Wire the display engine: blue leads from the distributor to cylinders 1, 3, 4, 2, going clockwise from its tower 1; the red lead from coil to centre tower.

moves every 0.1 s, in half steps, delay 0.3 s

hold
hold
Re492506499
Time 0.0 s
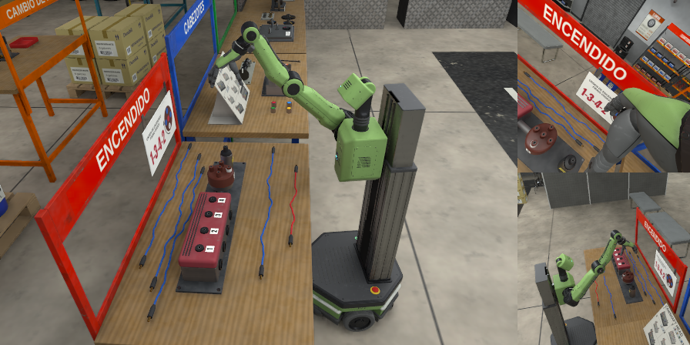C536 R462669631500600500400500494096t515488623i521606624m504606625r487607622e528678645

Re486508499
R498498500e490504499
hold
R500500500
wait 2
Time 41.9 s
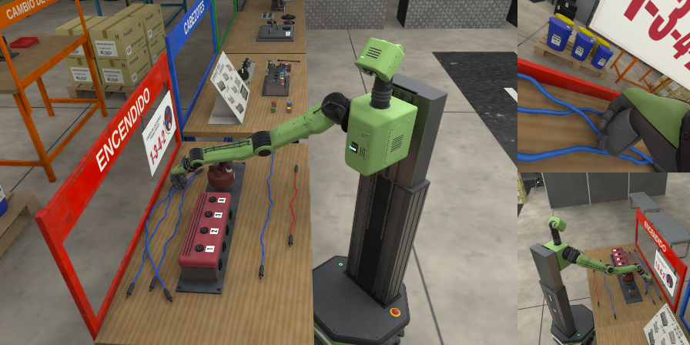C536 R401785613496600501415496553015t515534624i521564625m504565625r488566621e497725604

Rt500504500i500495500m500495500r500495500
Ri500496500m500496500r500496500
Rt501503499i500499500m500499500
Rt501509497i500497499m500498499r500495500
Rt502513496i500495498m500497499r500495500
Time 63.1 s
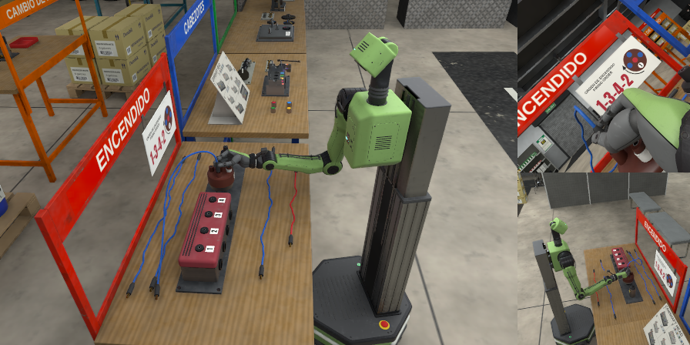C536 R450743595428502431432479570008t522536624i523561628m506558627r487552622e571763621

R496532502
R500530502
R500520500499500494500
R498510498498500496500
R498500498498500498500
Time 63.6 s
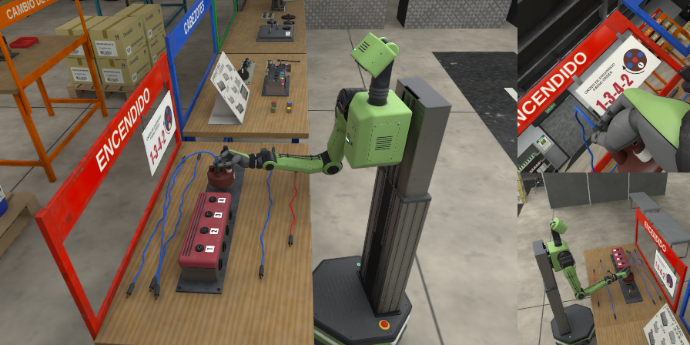C536 R450743595428503431432479570008t522536624i523560628m506558627r488551622e571763621

R500494498498500500500
R500494498
hold
hold
R500508498502500502500
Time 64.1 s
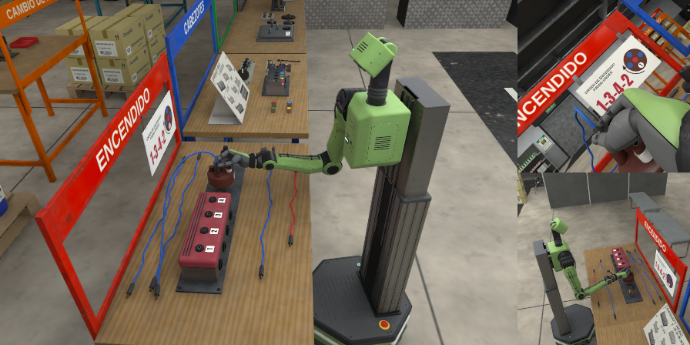C536 R450743595428502430432479570008t521536624i522559628m505557627r487551622e572763621

R502518496506500501500
R497526494t501541477
R493532493501502494500
R492532499
R493534507501502492500
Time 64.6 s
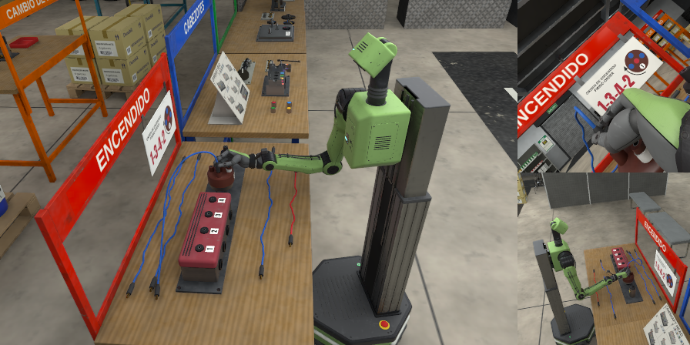C536 R450744594428502431432476569008t521536624i522560628m506557627r487551621e572763620

R497538508501500490500
R501540508
R504540504
R506538499
R502538496
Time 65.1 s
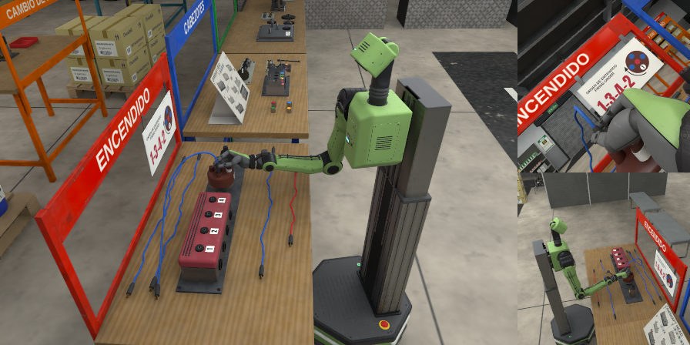C536 R450744595428503431432475569007t523536624i523560628m506557627r488551621e572763621

R497538494
R494538497499502490500
R492538499
R492538503
R493538507
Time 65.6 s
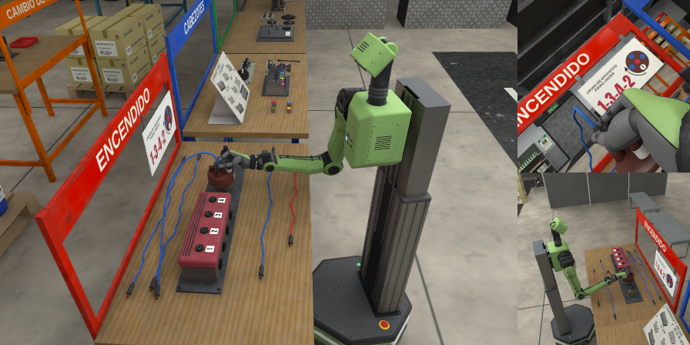C536 R450744594428503431432475569008t522537624i523560628m506558628r488553622e572763620

R495538507
R499538506
R500538504
R502538502
R500538498
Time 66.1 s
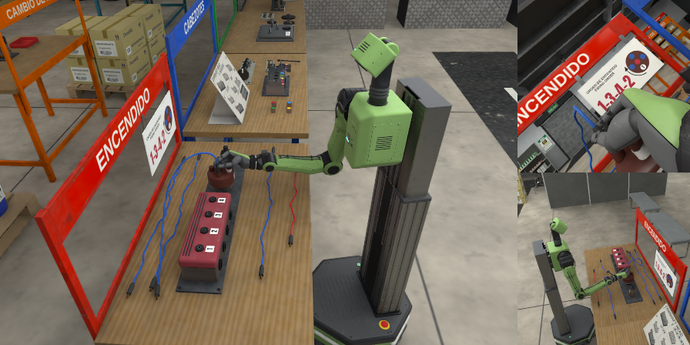C536 R450744594428503431432475569007t522536624i523560628m506558627r488552622e572763621

R498536496
R498522498499500492500
R498506500498500496500
R498498500498500500500
R500492500
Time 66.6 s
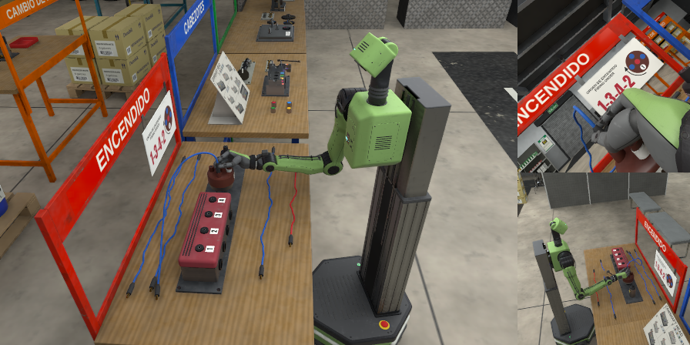C536 R450744594428503431432475569007t522537624i523560628m506558627r488552622e572763620

R502490500498500500500
hold
hold
R502496498t500523491i498483494m499492496r500498499
R502498500t501500500i500501500m500500501r500501500
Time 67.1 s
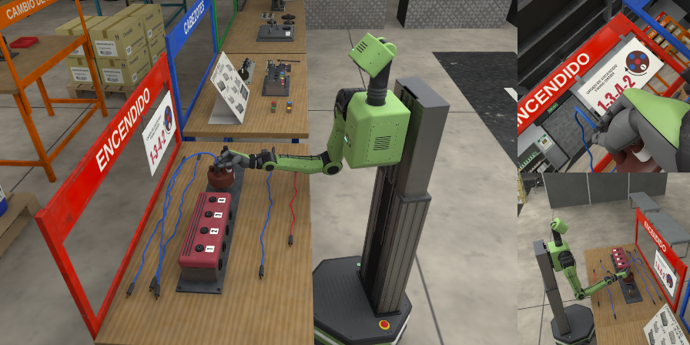C536 R450744595428503430432476569008t521536624i522559628m505557627r487551621e572763621

R509494505t500499500i500502500m501502500r500502500
R515488513500498500500t501498500i500503500m501503500r500503500
R524486524500496498500t500497500i500504500m501503499r500504500
R531480529502496498500t499493500i500509499m500507499r500509500
R526458518512500495500t497486499i500514498m499513498r500518500
R518436498521504494500t496482500i500516498m499515499r500521500
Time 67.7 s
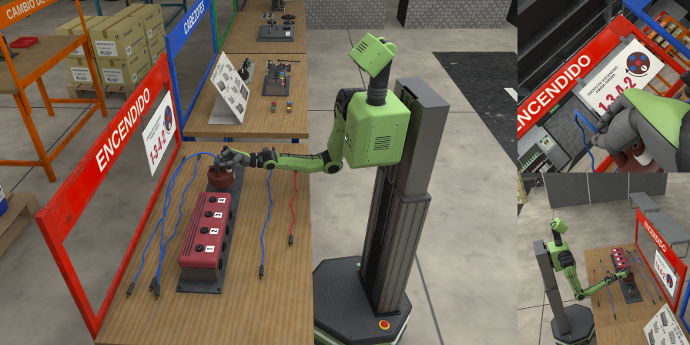C536 R453741597429502429431475568013t521533625i521563628m506560627r487554621e574762626

R512426475527508493500t496487500i500511499m499513499
R506424463529510493500i500505499r500509500
R508426461529510493500t498499500
R511436467527506493500i500499500
R510464481516502496500
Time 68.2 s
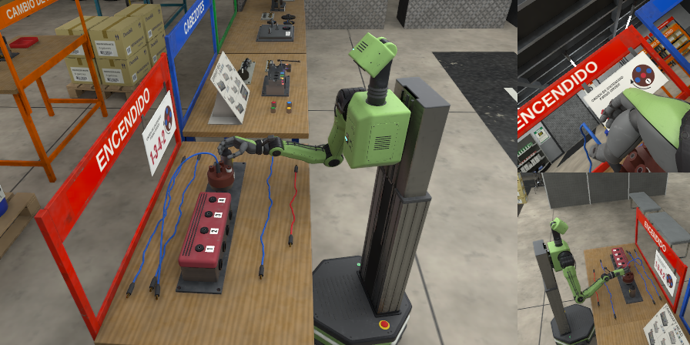C536 R458727597427517433432468566048t517515625i521579626m505577626r487577622e571761628

R505490493
R502500500500500500500
hold
hold
hold
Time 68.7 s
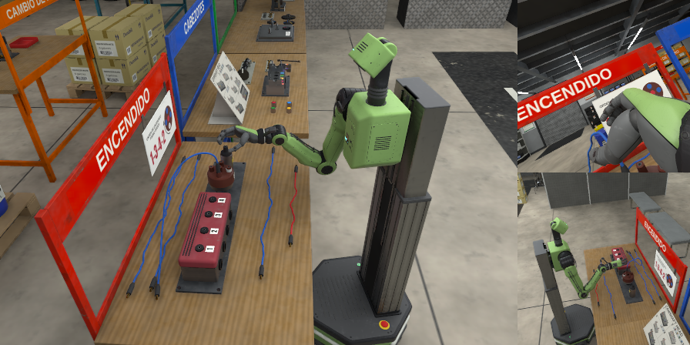C536 R460717591426529440433460563049t515515625i521579626m505579626r487579622e565762620

hold
B500500498
B500500493
B500500484
B500500474
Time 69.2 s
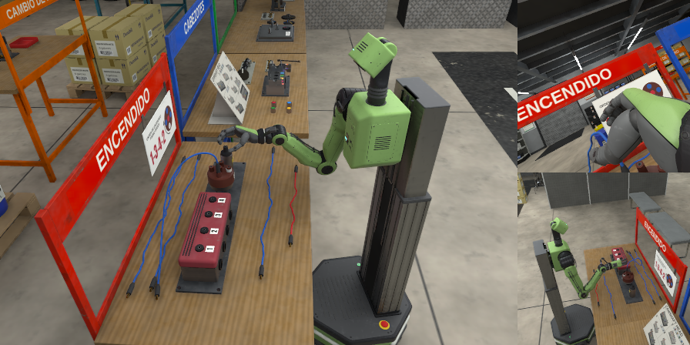C536 R460717592425529440434460563049t515515625i521579626m505579626r487579622e566762620

R500500502 B500500466
B500500459
B500500452
B500500445
R502500502 B500500439
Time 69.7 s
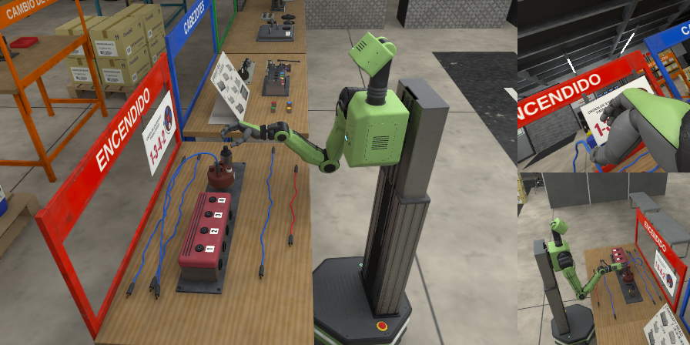C536 R463717606420529448440460570049t515515625i521579626m505579626r487579622e571762624

B500500433
B500500428
B500500424
B500500421
B500500419
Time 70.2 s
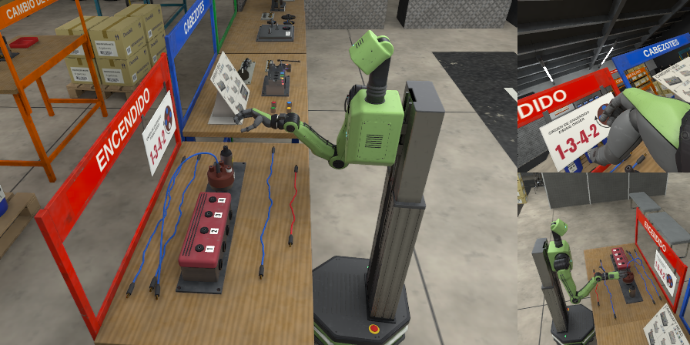C536 R479717643409529471461460583049t515515625i521579626m505579626r487579622e586762632

B500500418
B500500417
B500500417
B500500418
B500500420
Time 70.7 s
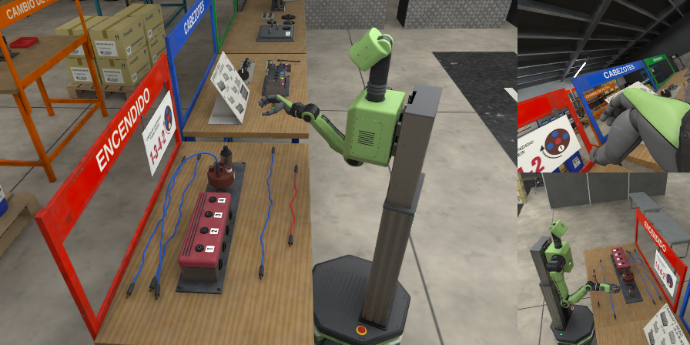C536 R505717675404529497485460591049t515515625i521579626m505579626r487579622e607762635

B500500423
B500500428
B500500433
B499500438
B499500443
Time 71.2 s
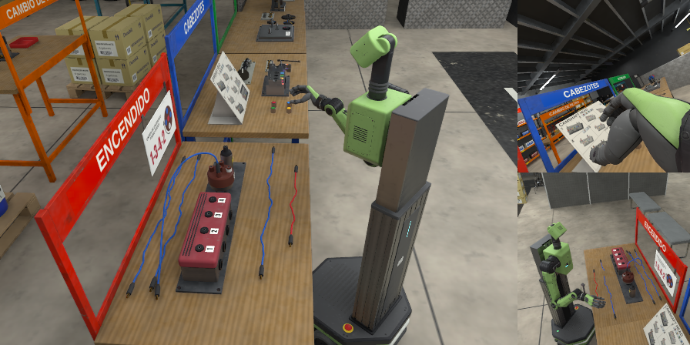C536 R541717700408529525512460591049t515515625i521579626m505579626r487579622e627762632

B500500450
B501500458
R496500502 B500500466
B500500474
B500500482
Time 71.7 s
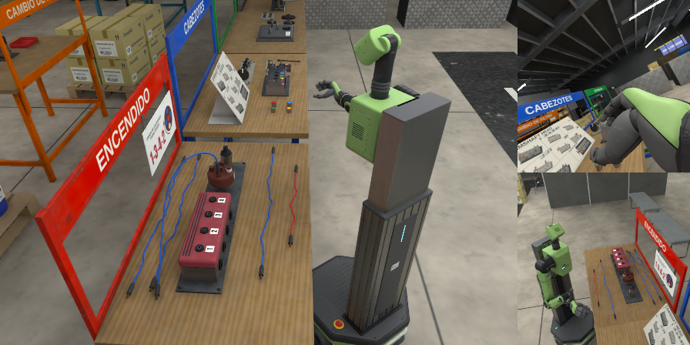C536 R570717711414529543530460587049t515515625i521579626m505579626r487579622e640762626

B500500490
R496500500 B504500497
B515500500
B531500501
R497504506 B544500501
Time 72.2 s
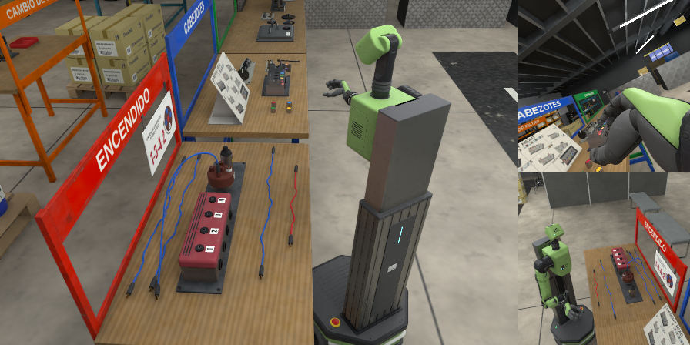C536 R578717713417529548535460585049t515515625i521579626m505579626r487579622e643762625

B553500501
B555500500
B550500500
B540500500
B526500500
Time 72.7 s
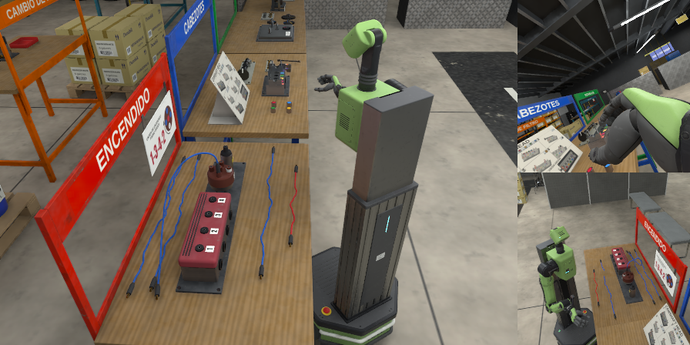C536 R566717734417529548535460585049t515515625i521579626m505579625r487579622e632762645

B510500501
B501500506
B499500515
B499500527
R494504505 B500500538
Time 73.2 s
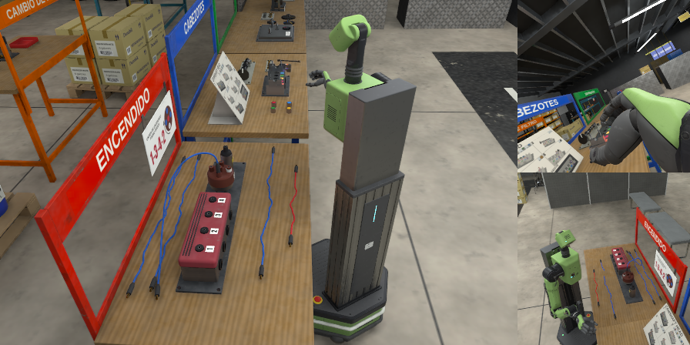C536 R559717743417529547534460585049t515515625i521579626m505579625r487579622e625762656

B500500548
R498498498 B500500556
B500500564
B500500570
B500500574
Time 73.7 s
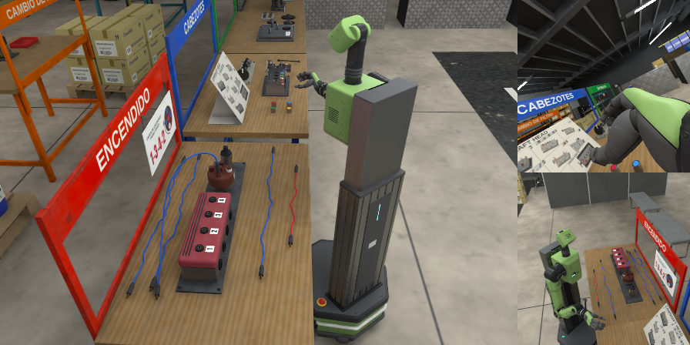C536 R538717737411529534521460589049t515515625i521579626m505579625r487579622e616762660

R498500500 B500500577
B500500579
B500500580
R500500498 B500500579
B500500576
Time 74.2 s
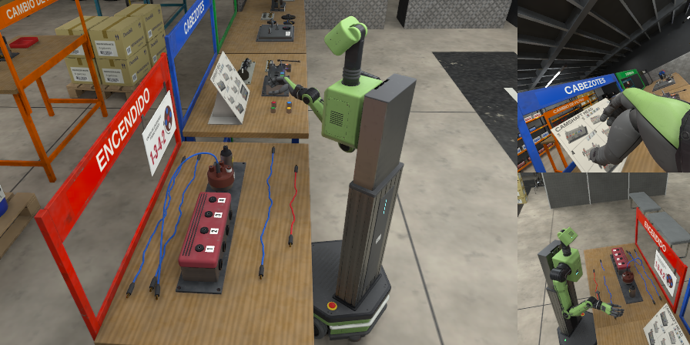C536 R501717718405529508496460592049t515515625i521579626m505579625r487579622e597762664

B500500572
B500500566
B500500559
B500500551
R502500502 B500500541
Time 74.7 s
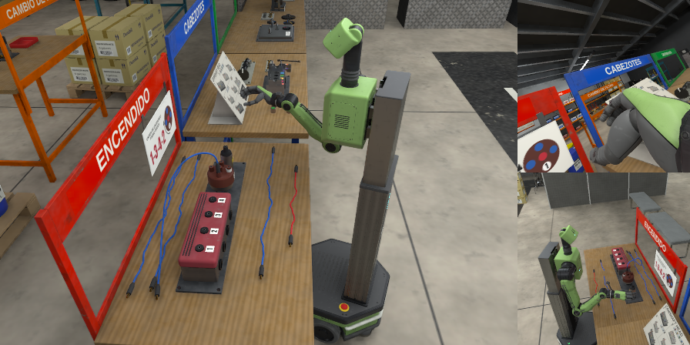C536 R469717685407529480469460586049t515515625i521579626m505579625r487579622e578762664

B500500531
B500500521
B500500510
R502500502
hold
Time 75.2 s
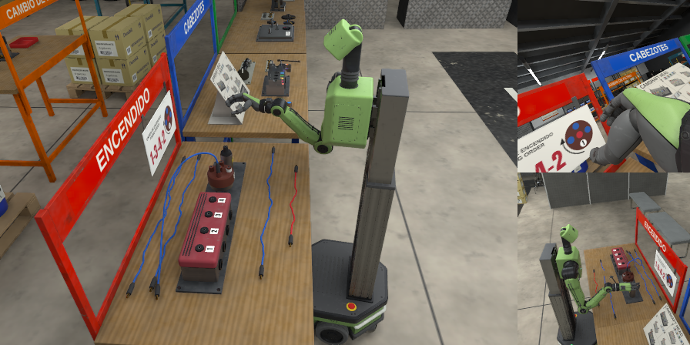C536 R460717670410529468459460582049t515515625i521579626m505579625r487579622e569762662

hold
hold
hold
R480522496509502489500
R461542492518500478500
R450550487524498474500
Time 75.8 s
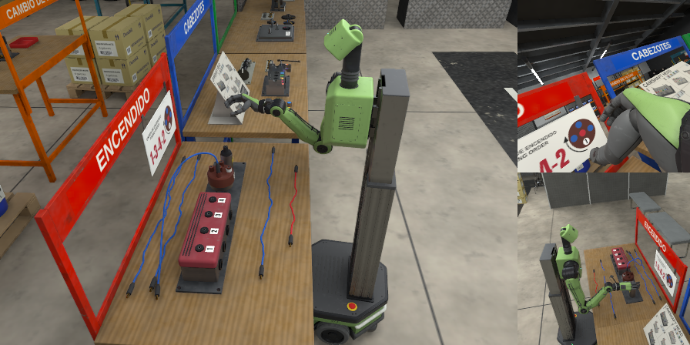C536 R460717670410529468458460582049t515515625i521579626m505579625r487579622e569762662

R448550487523496472500
R447550489523494470500
R447550491523492470500
R449550493521490472500
R451550495521490472500
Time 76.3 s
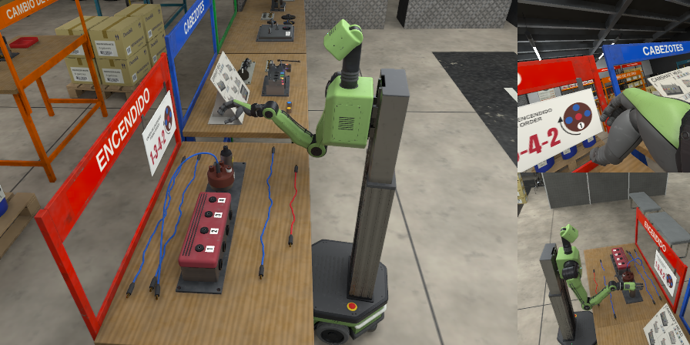C536 R449729668419552474449457574049t515515625i521579626m505579625r487579622e557761653

R449550497521488472500
R448552499521488472500
R446550503519488472500
R446546505519486472500
R448540507520486474500
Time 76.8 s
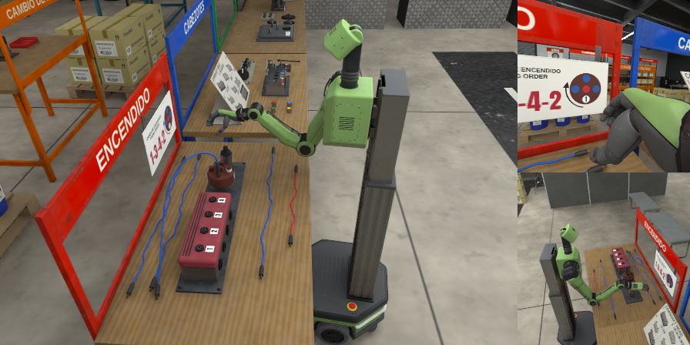C536 R434745667441578481429460557049t515515625i521579626m505579625r487579622e543755651

R452538507518484474500
R457536508517484472500
R461534508517482472500
R467534507518482474500
R470534505516480474500
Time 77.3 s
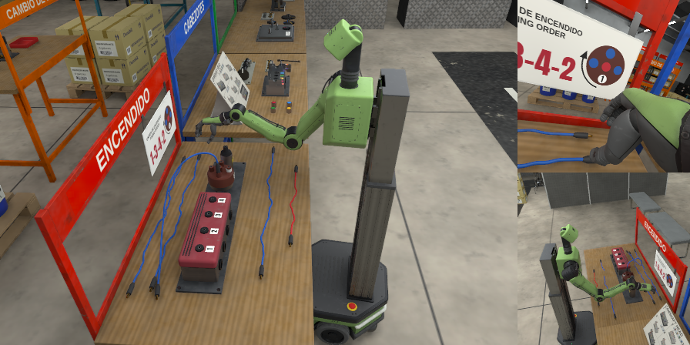C536 R422757669465593490413472540049t515515625i521579626m505579625r487579622e528745653

R476536504516480474500
R480540504514480475500
R488546503510484481500
R494544503507490487500
R500530502503494494500
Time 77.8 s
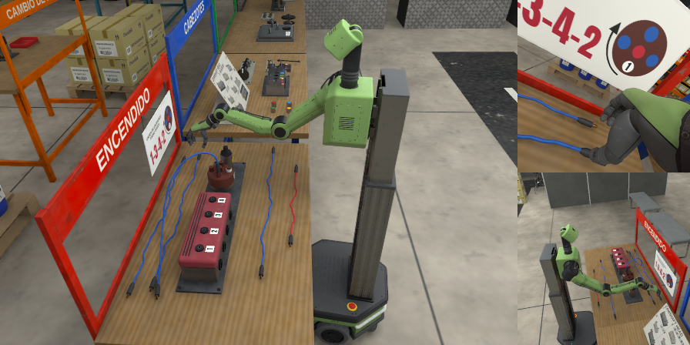C536 R416766670488599499403489522049t515515625i521579626m505579625r487579622e515731655

hold
hold
hold
R500518502t500506500i500494500m499495500r500495500
R498538502
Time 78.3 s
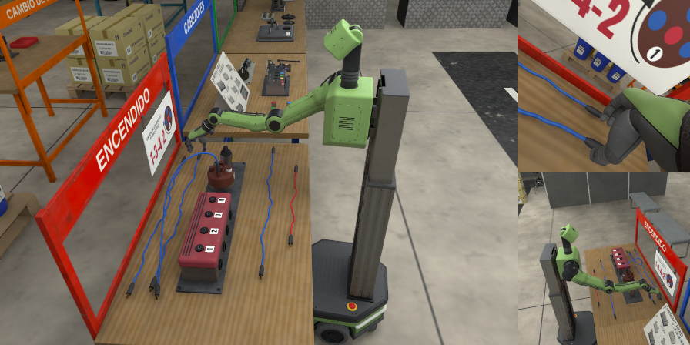C536 R415774671497600503401496515049t515515625i521579626m505579625r487579622e513727655

R498546502500500500500i500494500m500495500r500495500
R498542502t500505500i500494500m500495500r500495500
R500532502t500505500i500494500m500495500r500495500
R500520500i500494500m500495500r500495500
R500508500t500505500i500493500m500495500r500495500
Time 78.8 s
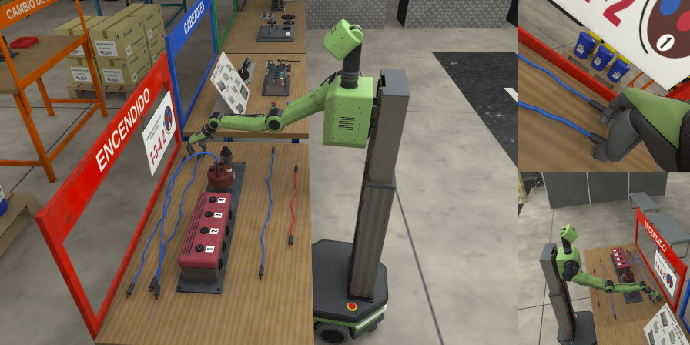C536 R414782672496600503401496515036t515521625i521571626m504573625r487573622e512726656

Rt500505500i500494500m500495500r500495500
Rt500506500i500493500m500494500r500495500
Rt500506500i500493500m500494500r500495500
Rt500506500i500493500m500494500r500495500
Rt500507499i500493499m500494499r500495500
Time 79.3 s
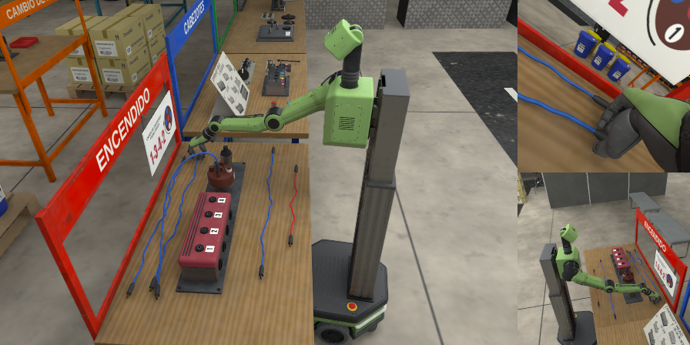C536 R415785672496600503401496515021t515527625i521562626m504565626r487565622e511725656

Rt500502499i500498499m500494500r500495500
Rt500508498i499494498m500498499r500492500
Rt502521494i499488496m500496498r500492500
Rt503532487i498482493m501494496r501495498
Rt504536484i498480491m501492496r501494498
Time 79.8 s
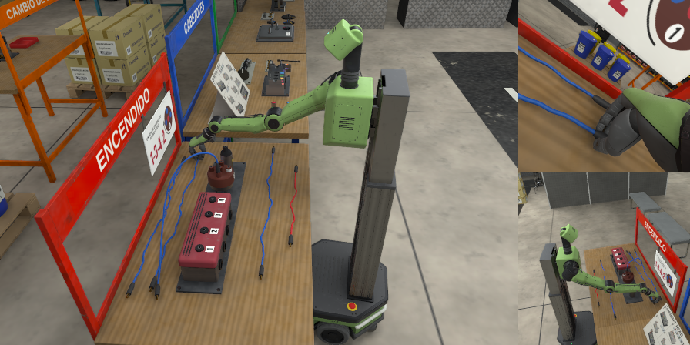C536 R414785672496600503401496515012t515530625i521556626m504558626r487556622e511725656

Ri498478490m501492496
Rt502534485r501496498
Rr501495498
hold
hold
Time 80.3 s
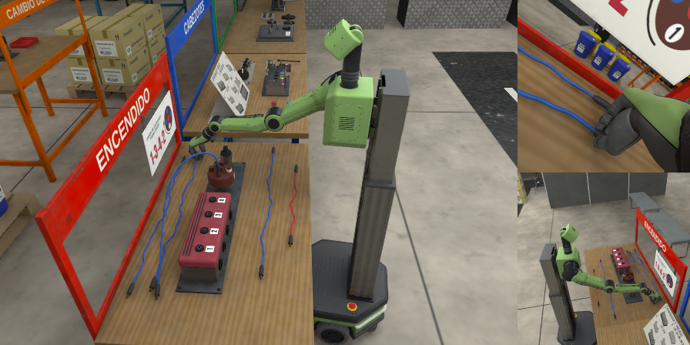C536 R414785672496600503401496515009t517532625i522556626m505557625r487554622e511725656

R500492500
R499478494500498500500
R496466464504488500500
R497464434504478500500
R498472418500480504500
R494476422495490507500
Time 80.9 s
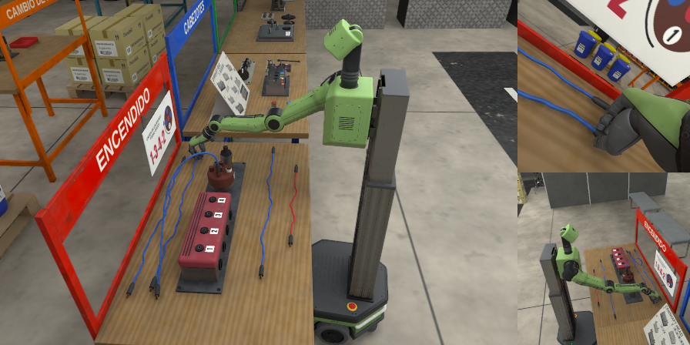C536 R414781669496600504401496511009t517532625i522556626m505557625r487554622e512727654

R491464449489502511500
R484442476485512516500
R483438494482520518500
R484442502482522520500
R485448508482522522500
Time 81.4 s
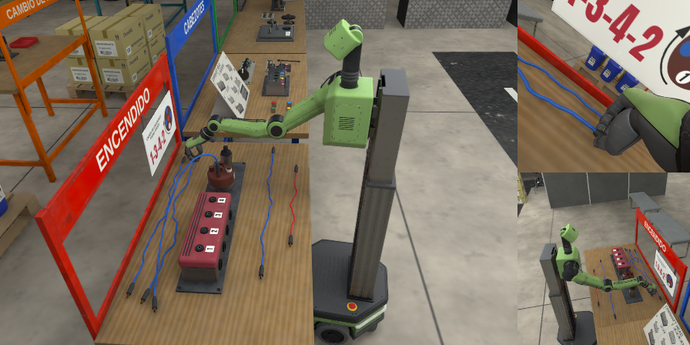C536 R412771653488599498401488507009t517532625i522556626m505557625r487554622e514731647

R485450510482522522500t500533485m500493497r501495498
R487452513480520522500
R489452515480520522500
R491452515480520522500
R494452517478518522500
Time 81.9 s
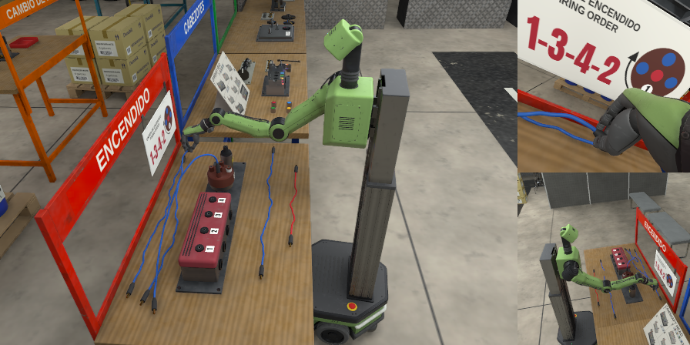C536 R407757654469594487407474527009t516532625i522556626m504557625r487554622e516734647

R494452517478518522500
R494452519478516522500
R496452519478516524500
R498452518478516524500
R498452518476514522500
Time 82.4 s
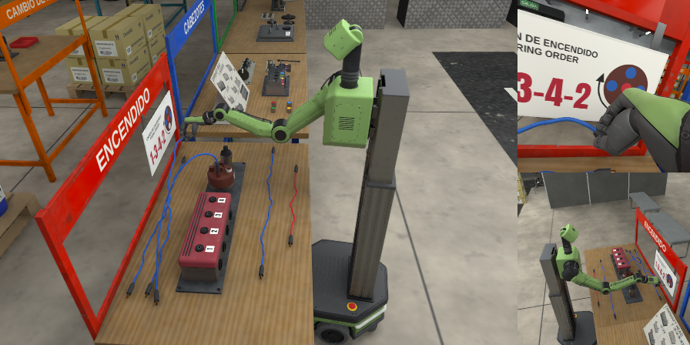C536 R404742659446580476422463551009t516532625i522556626m504557625r488554622e519736648

R498454518478512522500
R499472512487508515500
R501490506
hold
hold
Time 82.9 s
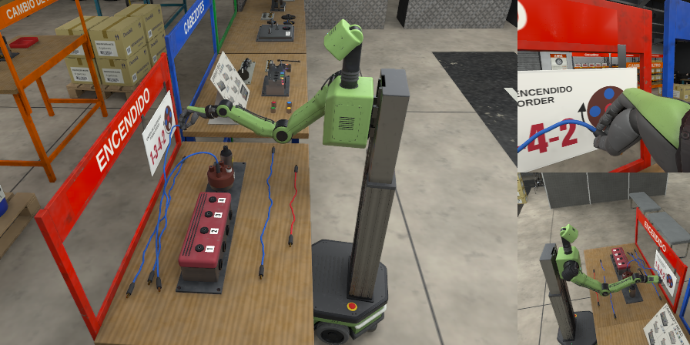C536 R403730663428563470437460566009t516532625i522556626m504557625r488554622e521738650

Rt500533485r501494497
hold
R500500498498500500500
hold
hold
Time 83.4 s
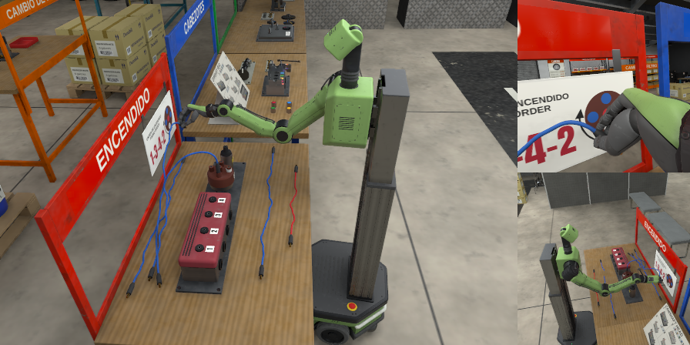C536 R403730663428563470437460566009t516532625i522556626m504557625r488554622e521738650

hold
R500500500 B497500502
B488500508
B474500517
B461499526
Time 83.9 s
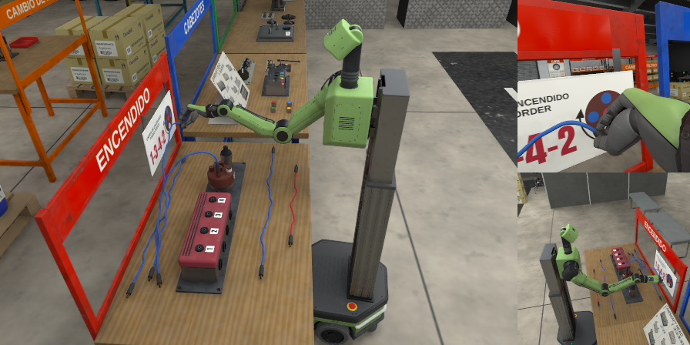C536 R403731663428563469437460566009t516532625i522556626m504557625r488554622e521738650

R508492495 B451499533
B443498537
B438498539
R502500500 B437498541
B439498539
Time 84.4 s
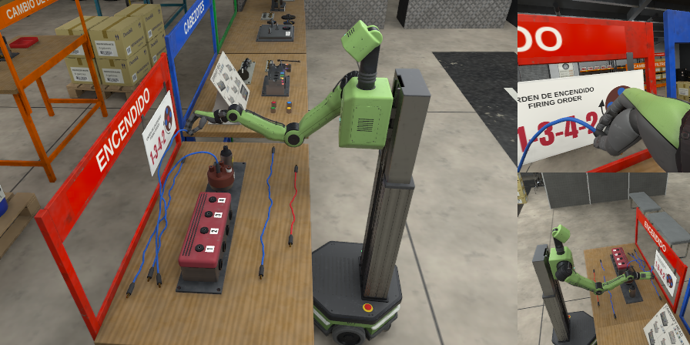C536 R421731636432563461429460559009t516532625i522556626m504557625r488554622e537738639

B444498537
Rt499533486m500494498 B452498531
R496502500 B463499524
B475499514
R496504502 B488500506
